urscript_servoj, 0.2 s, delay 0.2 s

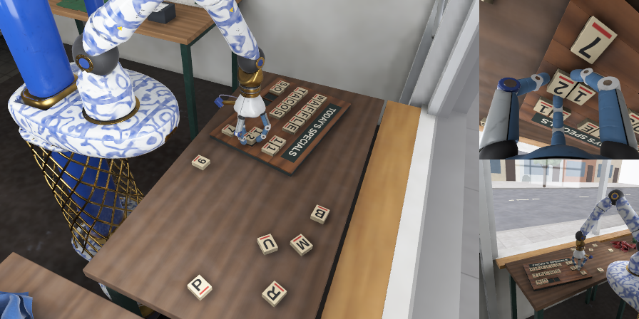R joints -9 40 26 119 -44 33 -11, 414 177 35, 4 -10 -99, 18 98 -9, 41, tips 0 -25 145, 27 13 146, -27 13 146. Torso joints 576. Base. Camera 768 -626 777, -31 65 -69, 90 44 0
servoj([-0.1575, 0.6942, 0.4457, 2.0717, -0.7665, 0.5779, -0.2001])
rq_move(182)
set_thumb([0.000, -0.025, 0.145])
set_index([0.027, 0.013, 0.146])
set_middle([-0.027, 0.013, 0.146])
set_torso([0.576])
set_base([0.000, 0.000, 0.0000])

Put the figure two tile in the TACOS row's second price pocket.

servoj([-0.0267, 0.7325, 0.5265, 2.0575, -0.6951, 0.5575, -0.3353])
set_thumb([0.000, -0.031, 0.146])
set_index([0.027, 0.016, 0.145])
set_middle([-0.027, 0.015, 0.145])
set_base([0.000, 0.000, 0.0001])
